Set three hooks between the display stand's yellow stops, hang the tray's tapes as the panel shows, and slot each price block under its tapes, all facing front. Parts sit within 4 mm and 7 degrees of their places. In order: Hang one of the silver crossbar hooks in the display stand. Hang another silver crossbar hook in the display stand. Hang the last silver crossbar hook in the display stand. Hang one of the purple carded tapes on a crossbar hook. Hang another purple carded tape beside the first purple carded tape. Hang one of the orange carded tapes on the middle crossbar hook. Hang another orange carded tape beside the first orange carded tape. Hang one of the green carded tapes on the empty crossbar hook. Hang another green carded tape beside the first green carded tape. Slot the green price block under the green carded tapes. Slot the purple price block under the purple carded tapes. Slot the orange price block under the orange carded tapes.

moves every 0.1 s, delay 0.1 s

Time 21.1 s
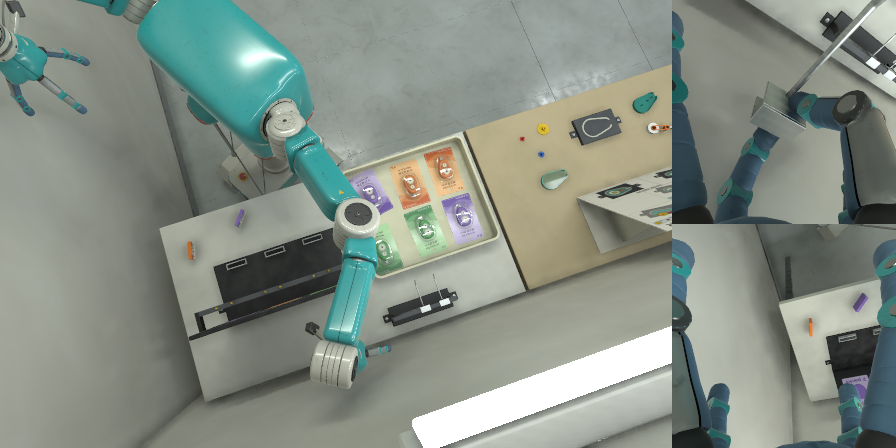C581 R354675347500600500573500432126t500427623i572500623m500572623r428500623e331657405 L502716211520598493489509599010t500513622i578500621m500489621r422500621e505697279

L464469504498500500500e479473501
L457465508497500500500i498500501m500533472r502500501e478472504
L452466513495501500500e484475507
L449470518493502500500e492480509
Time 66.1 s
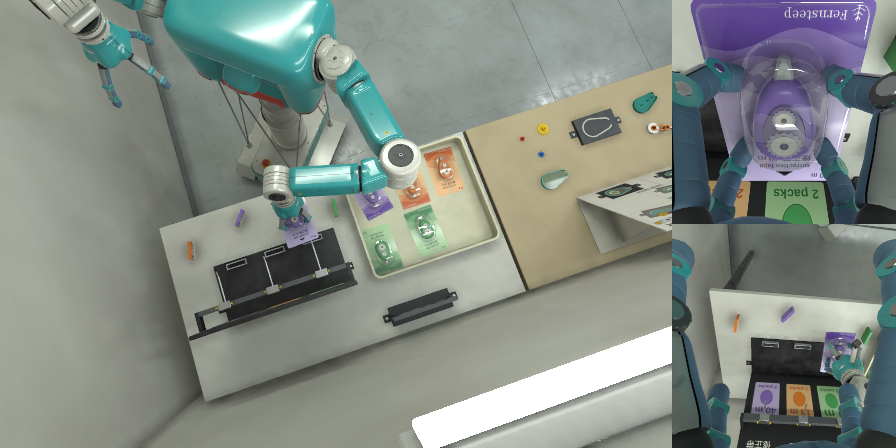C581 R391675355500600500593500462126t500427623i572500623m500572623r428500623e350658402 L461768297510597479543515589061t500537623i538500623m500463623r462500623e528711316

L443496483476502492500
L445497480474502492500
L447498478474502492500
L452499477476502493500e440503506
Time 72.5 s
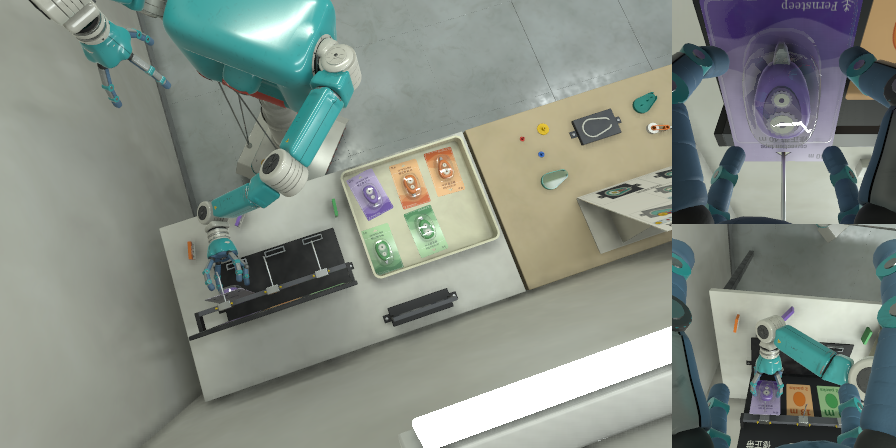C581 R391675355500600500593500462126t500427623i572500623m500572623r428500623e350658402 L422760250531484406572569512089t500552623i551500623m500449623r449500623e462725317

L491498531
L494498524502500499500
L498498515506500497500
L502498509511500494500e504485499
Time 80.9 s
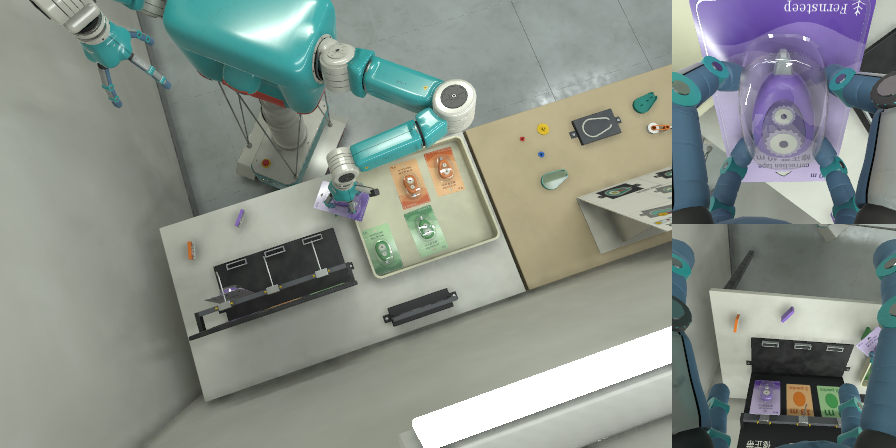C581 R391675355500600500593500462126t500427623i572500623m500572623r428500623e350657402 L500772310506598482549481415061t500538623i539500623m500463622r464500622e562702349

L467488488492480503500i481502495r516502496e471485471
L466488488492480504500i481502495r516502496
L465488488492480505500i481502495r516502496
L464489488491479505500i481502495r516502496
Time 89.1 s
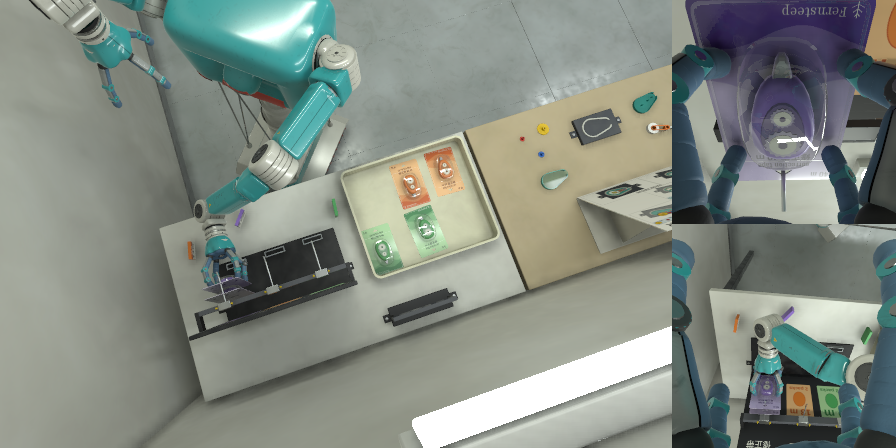C581 R391675355500600500593500462126t500427623i572500623m500572623r428500623e351658402 L422759250534485407571569515088t500551623i551500623m500449623r449500623e457720320

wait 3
L500498502
L499498505
L498498510
L496499515
L493499522
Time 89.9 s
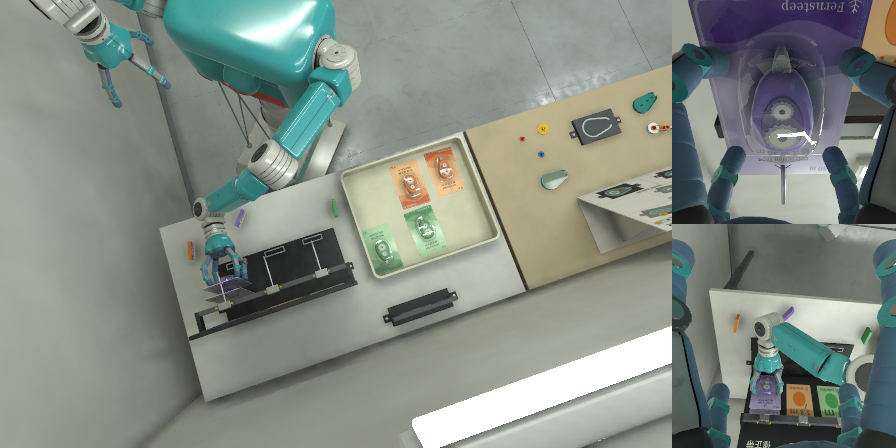C581 R391675354500600500593500462126t500427623i572500623m500572623r428500623e351658402 L421759252534485407571569515089t500551623i551500623m500449623r449500623e456719320

L492499527
L496498525502501501500
L502498519505501501500
L511498514510500501500
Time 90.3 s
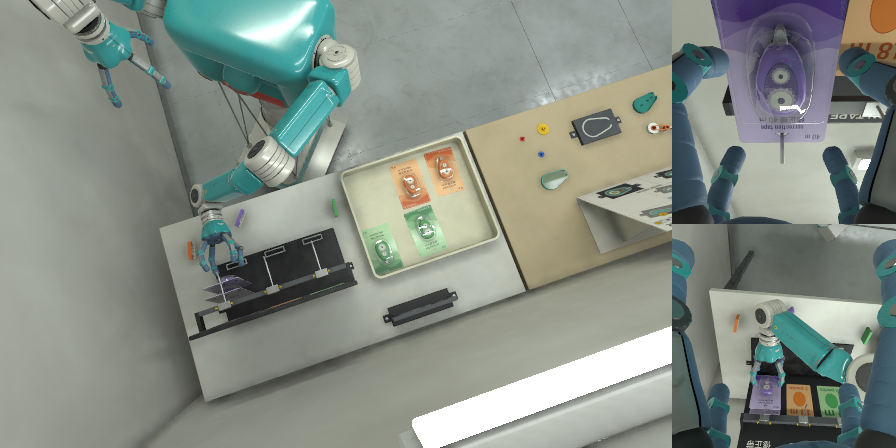C581 R391675355500600500593500462126t500427623i572500623m500572623r428500623e351658402 L419759262533487406570569515089t500551623i551500623m500449623r449500623e455717321

L520498512515500502500e523474492
L532498514520501503500e536467489
L543499517524502503500e550467487
L551500519525501503500e560469489
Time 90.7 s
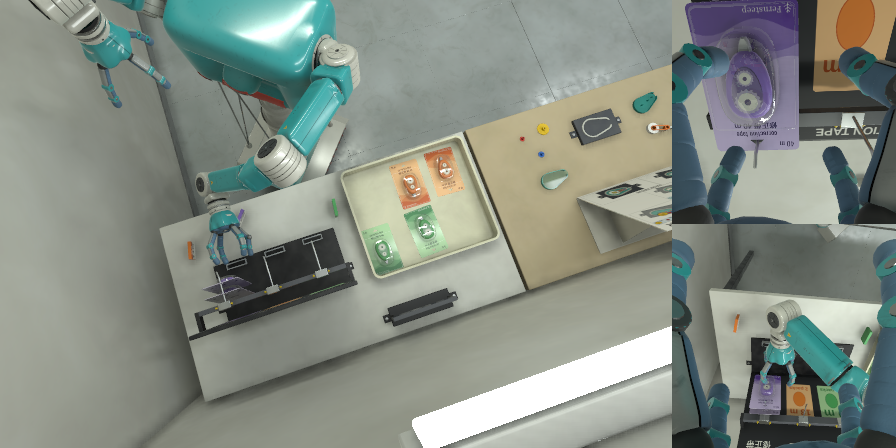C581 R391675355500600500593500462126t500427623i572500623m500572623r428500623e350658402 L427759268532509406569566529089t500551623i551500623m500449623r449500623e465706318

L555500520525501503500e566472494
L557500521524501504500e570478499
L558501521523500504500e572483505
L557501520522499504500
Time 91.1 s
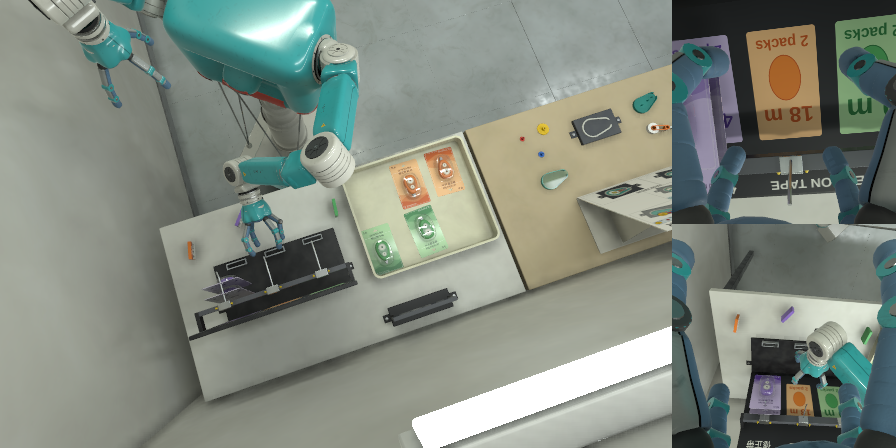C581 R391675355500600500593500462126t500427623i572500623m500572623r428500623e350658402 L451761277529545415566554551089t500551623i551500623m500449623r449500623e494694315

L557501519522499504500
L558501519521498505500
L559502518519497506500
L559504517518497506500
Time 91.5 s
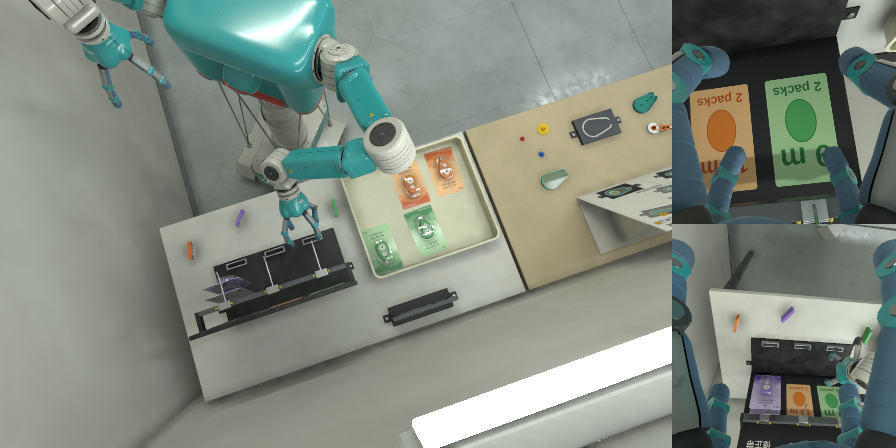C581 R391675354500600500593500462126t500427623i572500623m500572623r428500623e350658402 L476763286526572436562539568089t500551623i551500623m500449623r449500623e527691323

L560505515518497506500
L560505513517497507500
L561506512516496508500
L561508510516497508500
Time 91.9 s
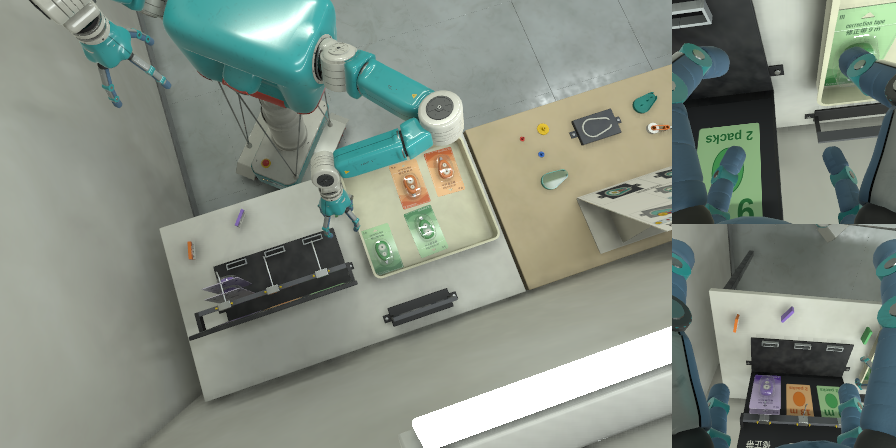C581 R391675355500600500593500462126t500427623i572500623m500572623r428500623e350658402 L502766294519589459556524579089t500551623i551500623m500449623r449500623e556698343

L561510507516498508500
L559511504514498508500e519519535
L557511502513498507500e513516526
L549509501512499505500
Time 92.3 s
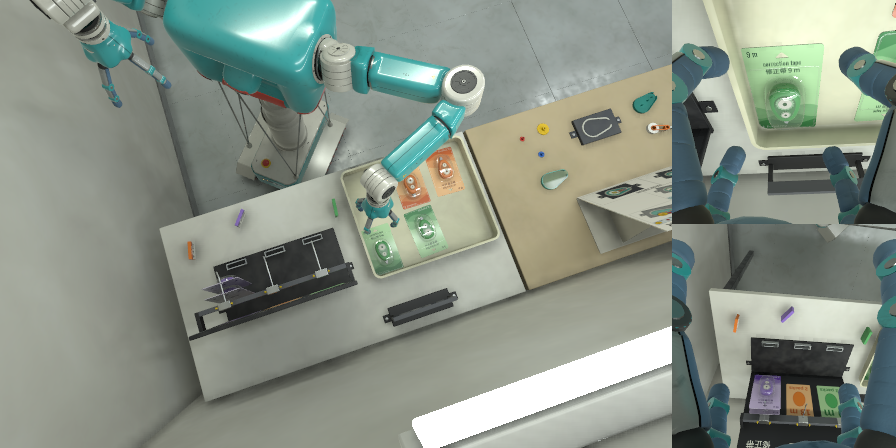C581 R392675355500600500593500462126t500427623i572500623m500572623r428500623e350658402 L528771298508598482550512586089t500551623i551500623m500449623r449500623e570708363

L541507500509500504500
L531506500507500502500
L521504500505500501500
L511501500
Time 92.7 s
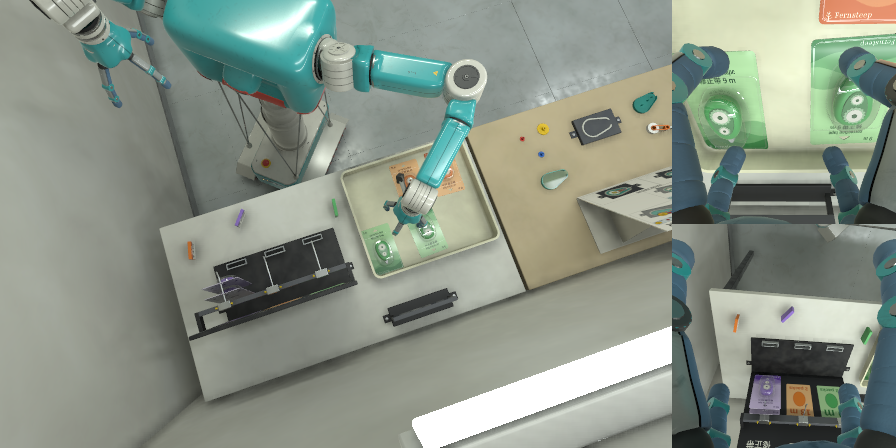C581 R392675355500600500593500462126t500427623i572500623m500572623r428500623e350657402 L546775298500600497548502588089t500551623i551500623m500449623r449500623e572710367

L503499500
L500499500500500500500
hold
hold
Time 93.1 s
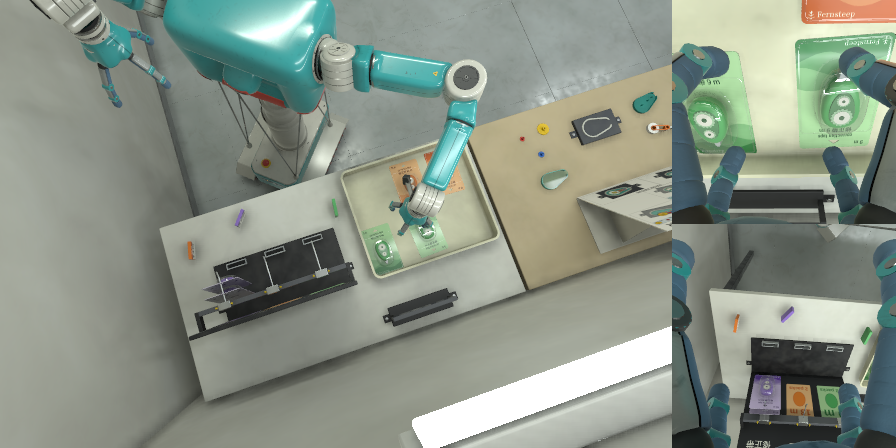C581 R391675355500600500593500462126t500427623i572500623m500572623r428500623e350657402 L549775298500600500548500588089t500551623i551500623m500449623r449500623e572710367

hold
L500498501
B500500505
B500500517
B500500536
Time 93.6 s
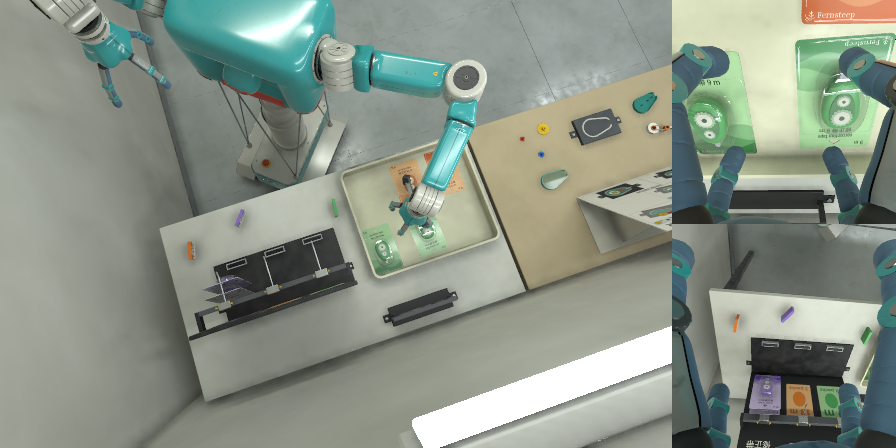C581 R392675354500600500593500462126t500427623i572500623m500572623r428500623e350657401 L549775299500600500548500588089t500551623i551500623m500449623r449500623e572710367

L502499502 B500501552
R501499500 B500502559
L501499500 B500504560
B501505554
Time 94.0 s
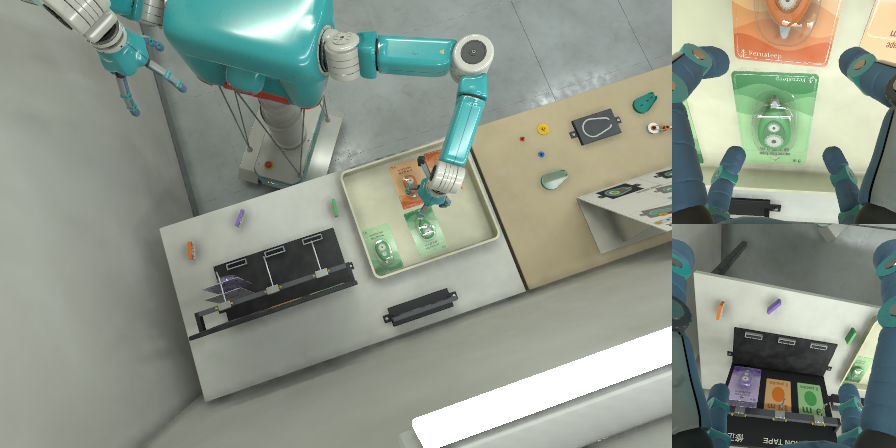C581 R400675349500600499597500475126t500427623i572500623m500572623r428500623e353657390 L564775315500600500536500593089t500551623i551500623m500449623r449500623e577710386

B501507541
L499500499 B500508522
R500499500 B495509507
R499498502 L499498500 B483509500
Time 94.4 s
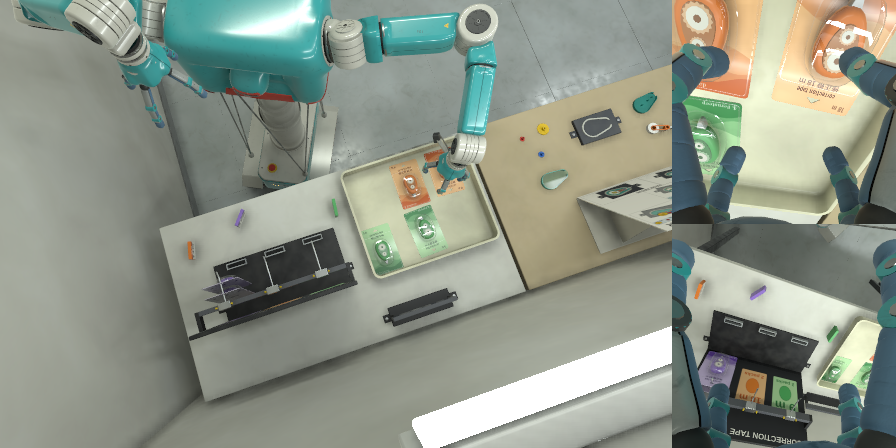C581 R409675344500600500599500487126t500427623i572500623m500572623r428500623e357657379 L576775331500600500524501597089t500551623i551500623m500449623r449500623e580710403

B467509503
B454506519
L501498504 B449504523
R501499501 L500499501 B451503523
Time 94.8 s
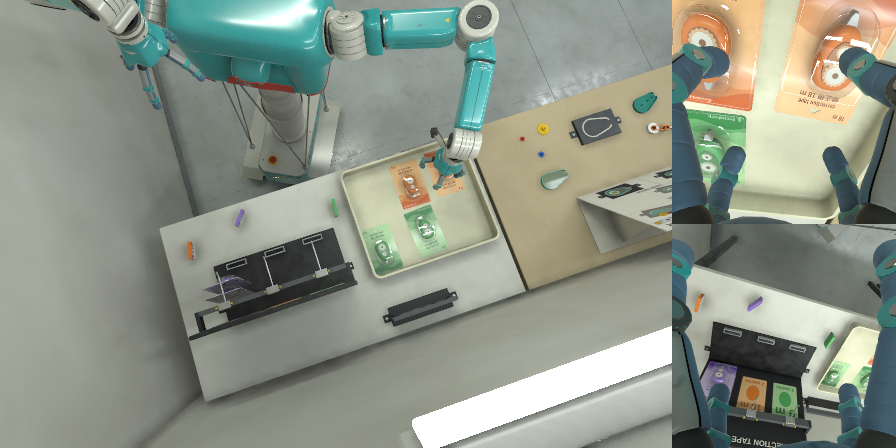C581 R408675358500600500599500483126t500427623i572500623m500572623r428500623e358657395 L574775337500600500528500596089t500551623i551500623m500449623r449500623e581710409

B458503523
B472502523
B487502521
B497502503
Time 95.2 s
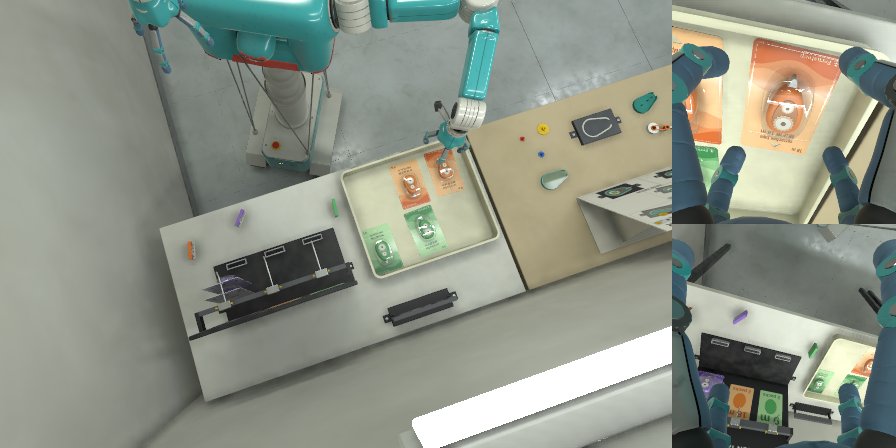C581 R412675375500600499599500485126t500427623i572500623m500572623r428500623e361657410 L578775356500600499527501596089t500551623i551500623m500449623r449500623e584710427

R499500497 B501502478
L498498499 B503501454
R499498503 B505500439
L499499498 B506499435
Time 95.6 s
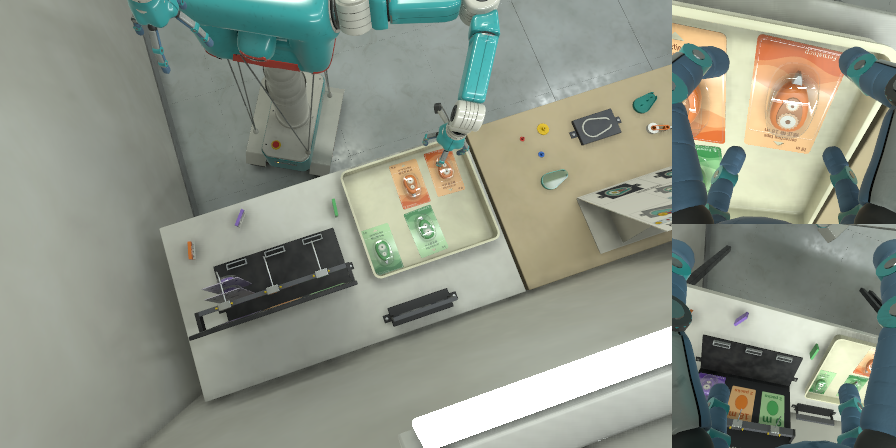C581 R409675375500600499598500481126t500427623i572500623m500572623r428500623e360657413 L574775349500600499531501595089t500551623i551500623m500449623r449500623e584710421

B506498438
B506497449
B505495468
L501499501
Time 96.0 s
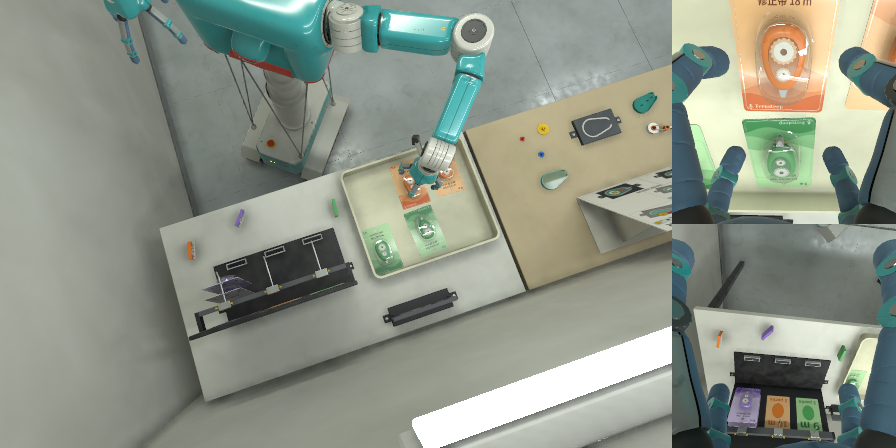C581 R397675379500600499593500464126t500427623i572500623m500572623r428500623e355657425 L555775325500600500547500588089t500551623i551500623m500449623r449500623e577710393

L502499503
hold
R501498501
L500499499
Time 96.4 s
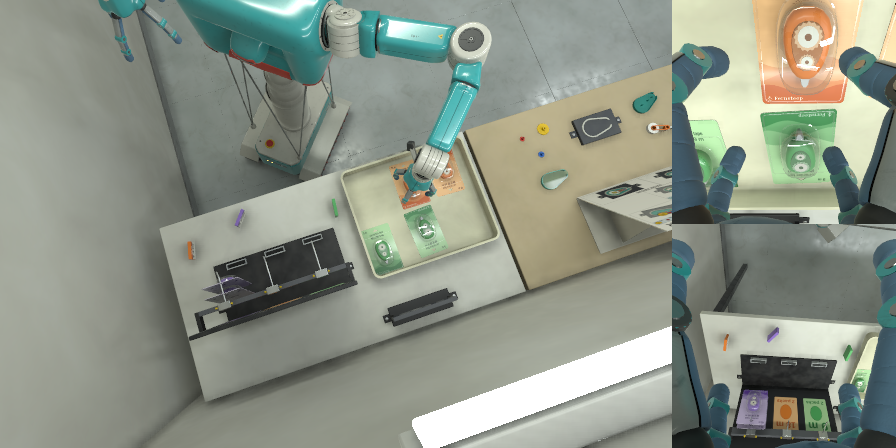C581 R395675380500600499592500462126t500427623i572500623m500572623r428500623e354657426 L552775322500600500549500587089t500551623i551500623m500449623r449500623e575710390

hold
hold
hold
hold
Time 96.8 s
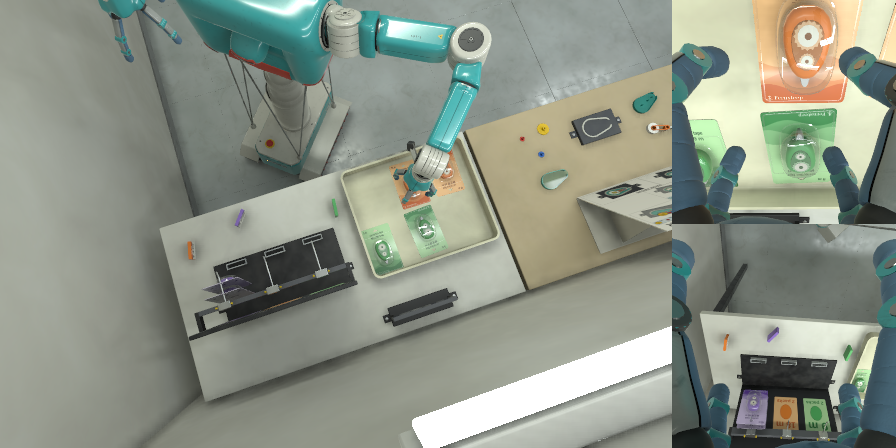C581 R395675379500600500592500462126t500427623i572500623m500572623r428500623e354657426 L552775322500600500549500587089t500551623i551500623m500449623r449500623e575710390

L509500505 B500500500
L518502510
L527503515
L532504518
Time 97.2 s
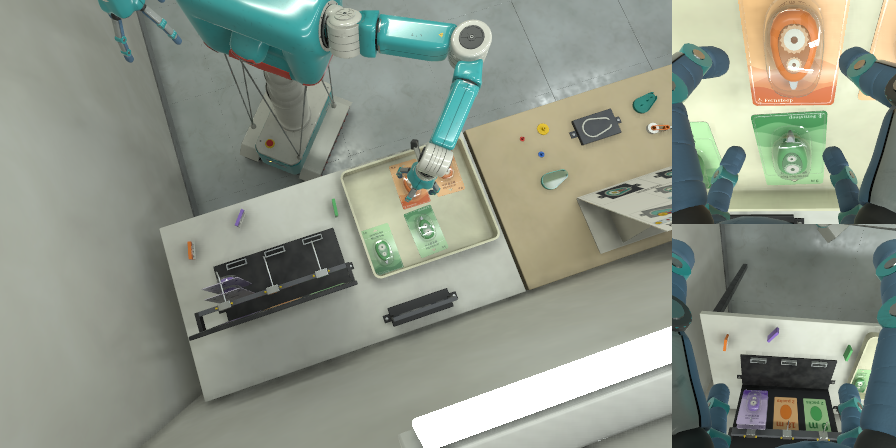C581 R395675379500600500592500462126t500427623i572500623m500572623r428500623e354658426 L556776324500600500549500587089t500551623i551500623m500449623r449500623e577711393

L538506521
L542506523500500499500e505512528
L540505522
L535505519
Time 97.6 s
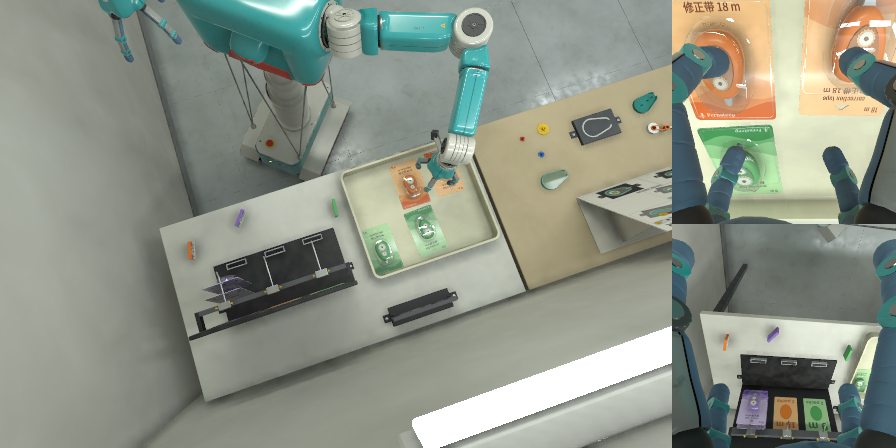C581 R395675379500600500592500462126t500427623i572500623m500572623r428500623e354657426 L572778333500600500549500587089t500551623i551500623m500449623r449500623e579715405

L528504515
L520502511e499493509
L511500506e499492504
Le500498500
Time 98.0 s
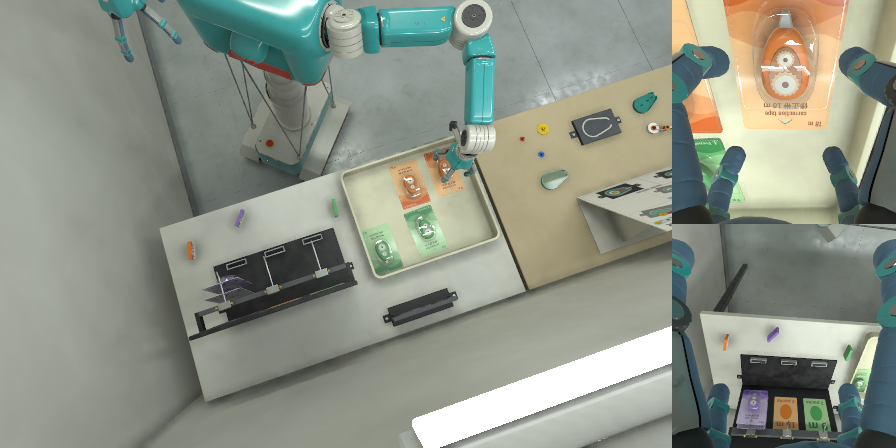C581 R395675379500600500592500462126t500427623i572500623m500572623r428500623e354658426 L585781340499600500549501587089t500551623i551500623m500449623r449500623e579716412

L500499500
hold
hold
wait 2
L499500500
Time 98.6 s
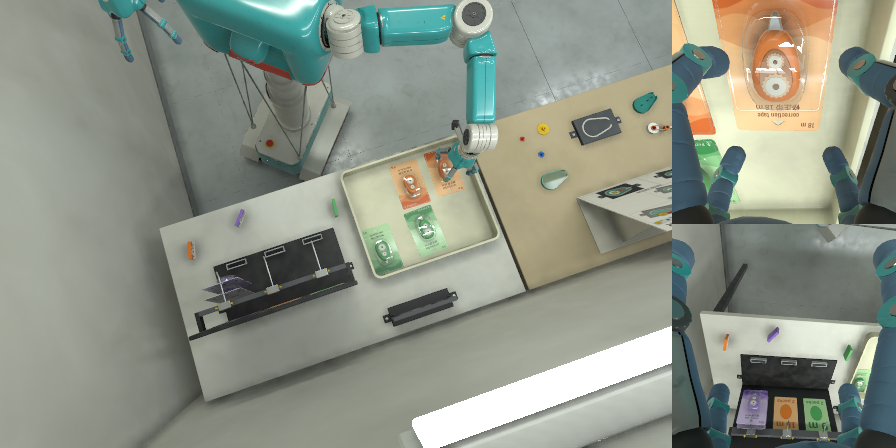C581 R395675379500600500592500462126t500427623i572500623m500572623r428500623e354657426 L586781340500600500549500587089t500551623i551500623m500449623r449500623e579715412

hold
L500499500
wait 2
L496508504501500500500e499495500
L493519507501500499500e499492499
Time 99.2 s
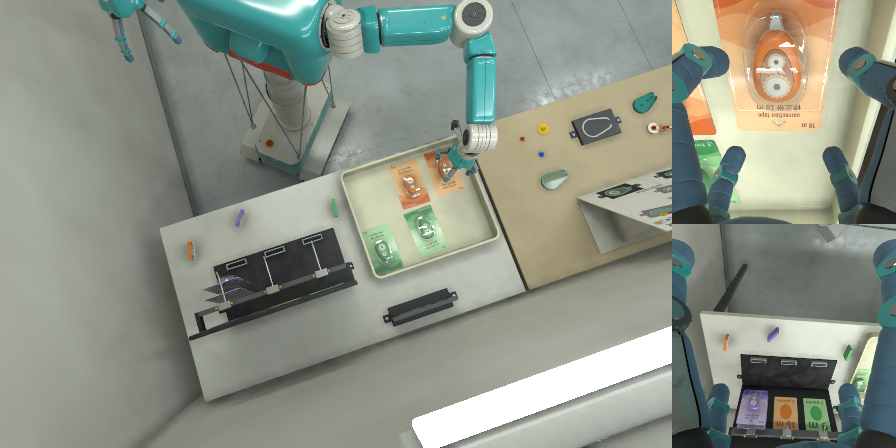C581 R395675379500600500592500462126t500427623i572500623m500572623r428500623e354657426 L585781340500600500549500587089t500551623i551500623m500449623r449500623e579715412

L495524506e498488494
L498525503e498490490
L499521501e499495490
L500513500e499496492
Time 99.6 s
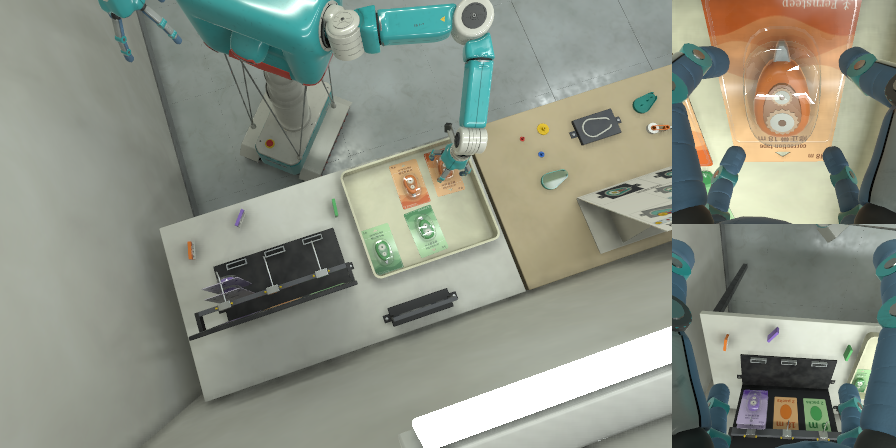C581 R395675379500600500592500462126t500427623i572500623m500572623r428500623e354658426 L583791342501600501549499587089t500551623i551500623m500449623r449500623e578711409

L501505500500500500500
hold
hold
L500499501
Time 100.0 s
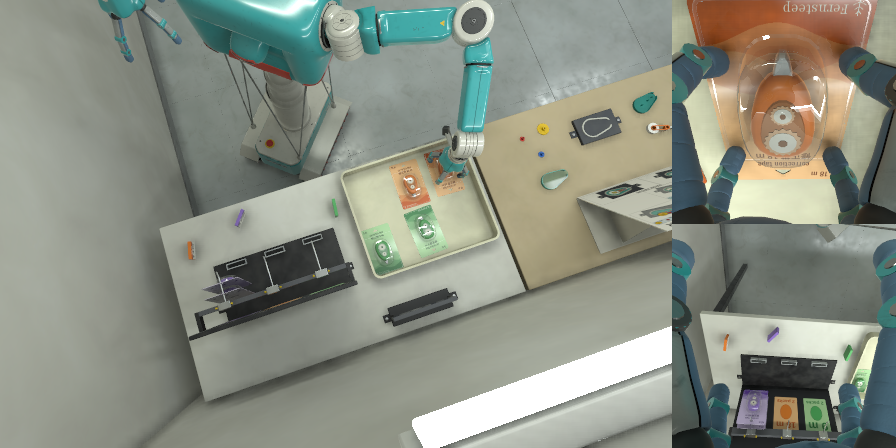C581 R395675379500600500592500462126t500427623i572500623m500572623r428500623e354658426 L583795342501600501549499587089t500551623i551500623m500449623r449500623e578710407

Lt500495500i495500500m500504500r504500500
Lt500487500i488500500m500512500r512500500
Li488500500m500512500r512500500
Lt500490500i490500500m500511500r511500500
Lt500497500i493500499m500506499r506500499
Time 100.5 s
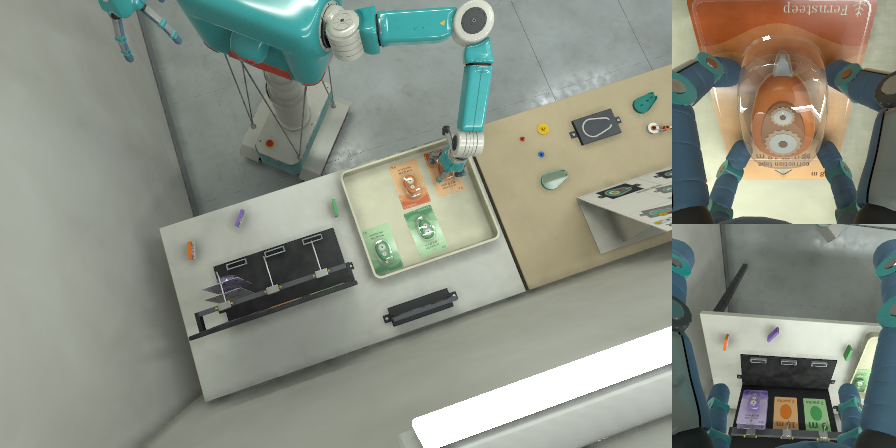C581 R395675379500600500592500462126t500427623i572500623m500572623r428500623e354658426 L583795342501600501549499587068t500540623i541500623m500459623r458500623e578710407

Lt500492499i487500498m500512498r512500498
Lt500487497i480500495m500519495r518500495
Lt500486496i480500495m500519495r519500495
Lt500487497
L500497500r517500496
L500495500t500488497m500517496
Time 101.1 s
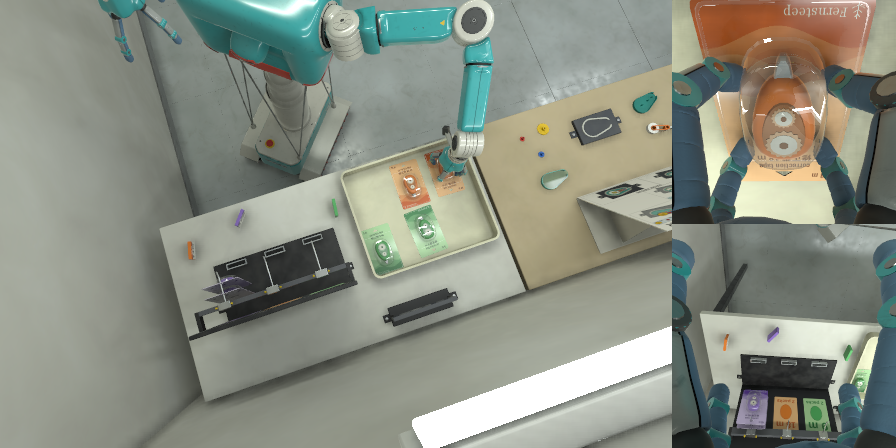C581 R395675379500600500592500462126t500427623i572500623m500572623r428500623e354658426 L583795342501600501549499587061t500537623i538500623m500463623r463500622e578710407

L500489500m500516496r516500496
L500483501
L500477501t500489497i483500495r515500496
L498473500
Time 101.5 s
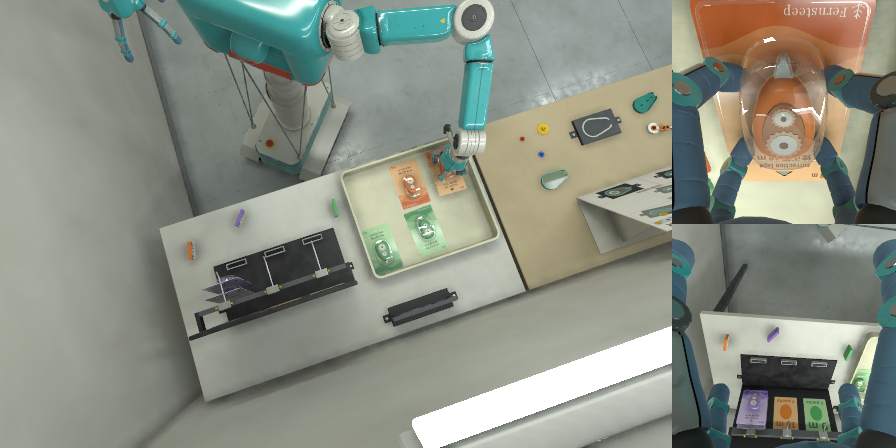C581 R395675379500600500592500462126t500427623i572500623m500572623r428500623e354658426 L583791342500600501549499587061t500537623i538500623m500463623r463500622e578709409

L491479497500499500500
L481487493500498501500
L470490487500498501500t500488497i482501496r516501496
L460491483499498500500e500501486
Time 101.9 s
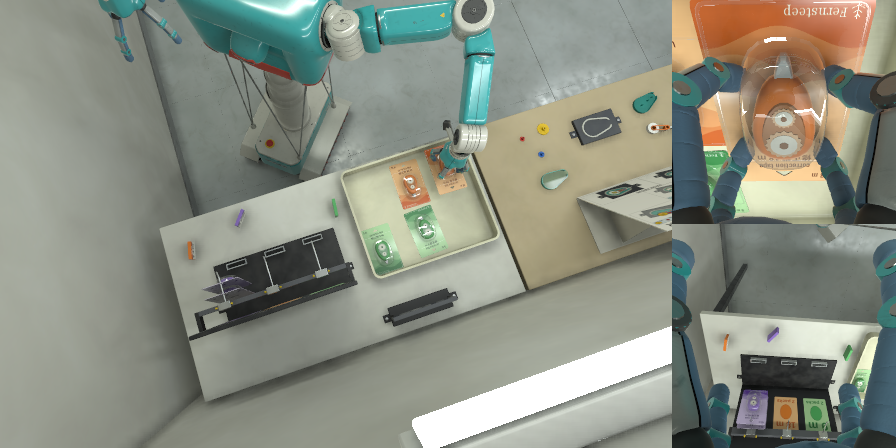C581 R395675379500600500592500462126t500427623i572500623m500572623r428500623e354658426 L579782341500600501547499588061t500537623i538500622m500463623r463500622e578708410

L452491481498497500500
L446491479497497500500
L443491478496498500500
L443491478496498500500
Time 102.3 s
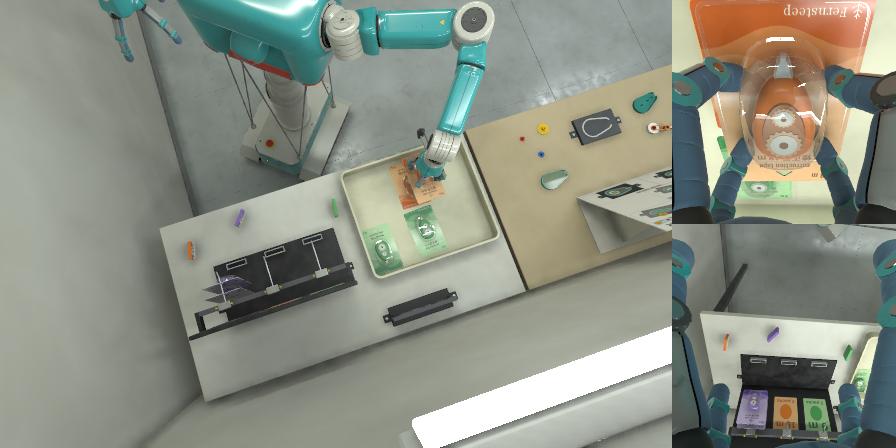C581 R395675379500600500592500462126t500427623i572500623m500572623r428500623e354657426 L559779332501600498544501590061t500537623i538500623m500463623r463500622e577708401

L444491478496498499500
L443491478495499499500
L443491479493499499500i482501495r515501496
L443491479493499498500t500489497i482501495r515501496
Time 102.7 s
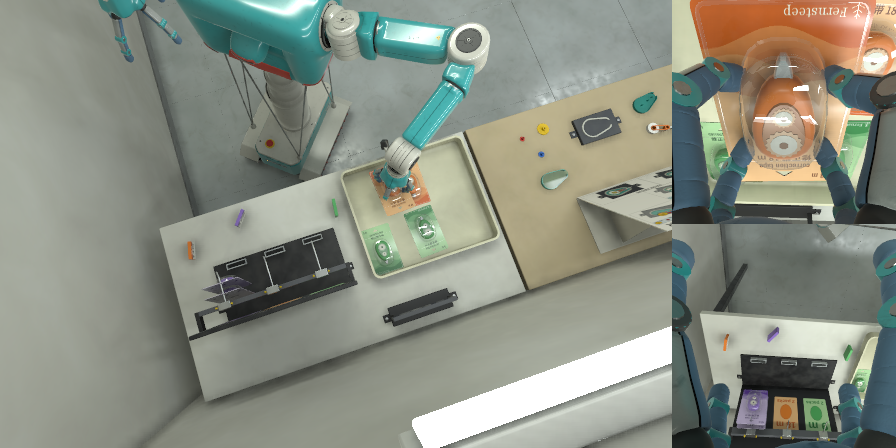C581 R395675379500600500592500462126t500427623i572500623m500572623r428500623e354658426 L534776322503600492542506591061t500537623i538500623m500463623r463500622e572705384

L443492479492499497500i482501495r515501496
L443492479491499497500i482501495r516501496e469492457
L443492480490500497500t500488497i482501495r516501496e464491459
L443491480489500496500i481501495m500517496r516501496e459492460
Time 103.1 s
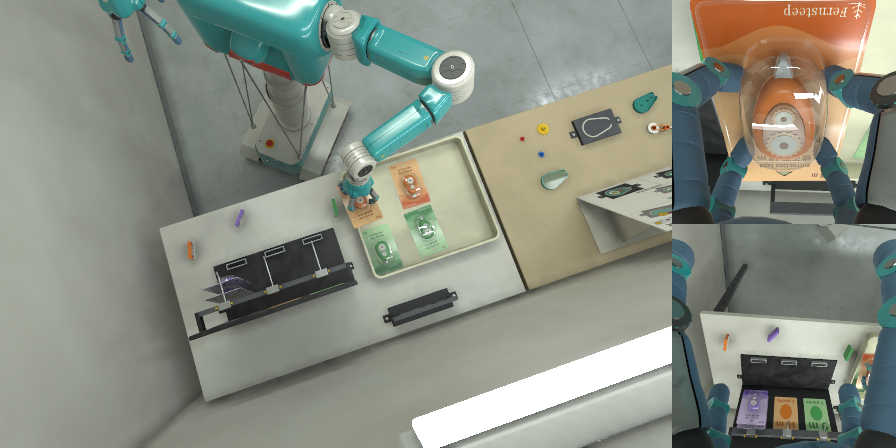C581 R395675379500600500592500462126t500427623i572500623m500572623r428500623e354657426 L509773312508598479541516590061t500537622i538500623m500463623r463500622e561703365

L444492480487500495500i481502495r516502496e454493462
L444492480486501495500i481502495r516502496
L443493480484501494500i481502495r516502496
L443493480482501494500i482502495r516502496
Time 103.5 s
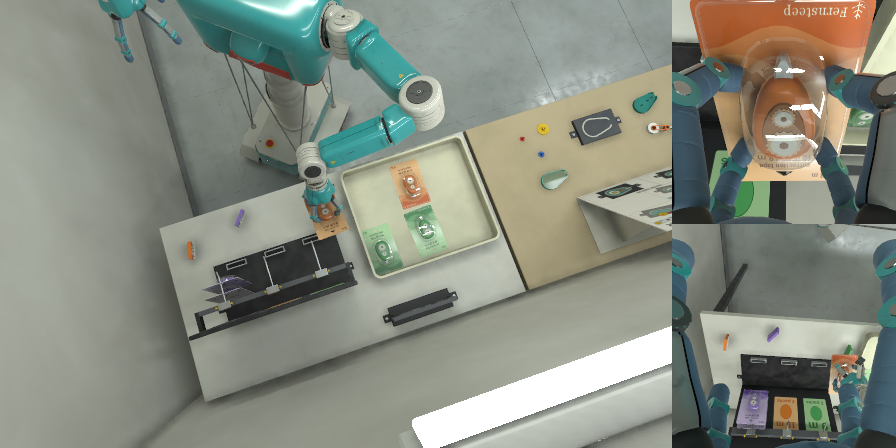C581 R395675379500600500592500462126t500427623i572500623m500572623r428500623e354657426 L484769302515591461544529585061t500537622i538500623m500463623r463500622e541699348

L444494480480502493500i482502495r516502496
L446494480479502492500i482502495m501516496r516502496
L451495481480501493500i482502495m501516496r516502496e440505489
L459497483481501494500i482502495m501516496r516502496e446507494
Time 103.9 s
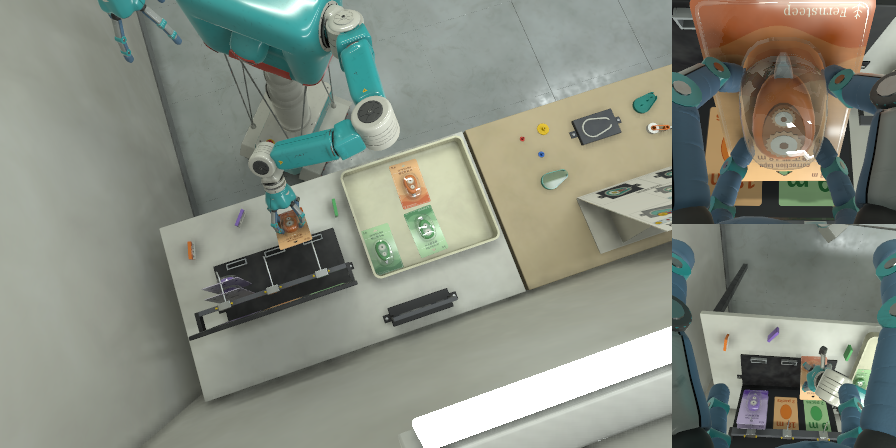C581 R395675379500600500592500462126t500427623i572500623m500572623r428500623e354657426 L459767291523573436550547572061t500537622i538500623m500463623r463500622e514701337

L469497487484501495500i482502495m501516496r516502496
L478498491489501496500i482502495m501516496r516502496
L489499496494501498500i482502495m501516496r516502496
Li482502495m501516496r516502496
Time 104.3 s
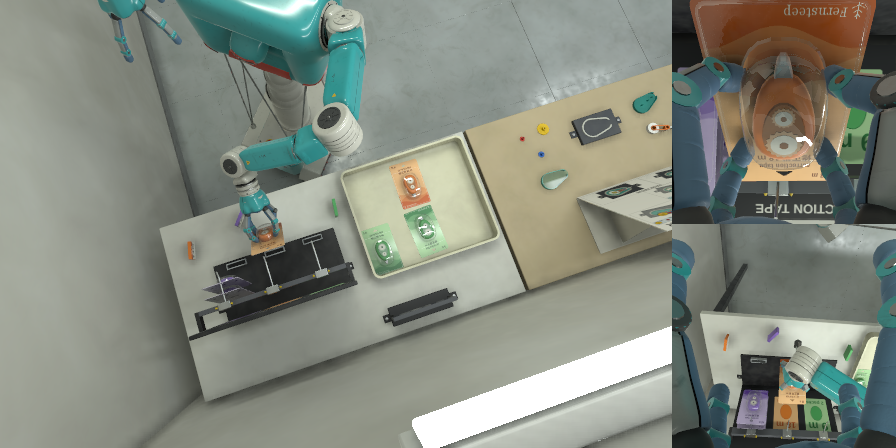C581 R395675379500600500592500462126t500427623i572500623m500572623r428500623e354657426 L444766285527554420555559559061t500537622i538500623m500463623r463500622e494704336

L501498501i482502495m501516496r516502496
Li482502495m501516496r516502496
Li482502495m501516496r516502496
L500499501i482503495m501516496r516503496
